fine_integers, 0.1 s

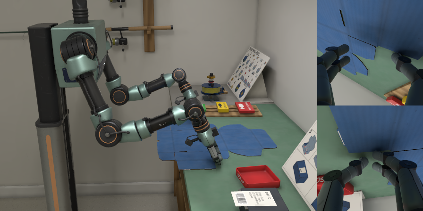R 588 -310 21, 41 6 -91, 0 100 7, 6, tips 0 -12 145, 12 12 147, -12 11 147. L 579 123 38, 41 -41 -81, 1 89 -45, 74, tips 0 47 145, 12 -44 147, -12 -44 147. Base. Camera 346 -1569 664, 1 95 -31, 100 -2 -2
58845,-30975,2116,262,27135,970,565,0,-1165,14523,1151,1159,14651,-1152,1059,14654,57857,12268,3772,-1275,26472,-6331,7426,0,4702,14483,1152,-4434,14664,-1152,-4434,14664,0,0,0

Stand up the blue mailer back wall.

57375,-31072,1978,258,27200,969,599,0,-1170,14603,1152,1146,14661,-1152,1092,14667,56349,12193,3695,-1312,26545,-6402,7447,0,4753,14532,1151,-4493,14666,-1151,-4493,14666,0,10,1
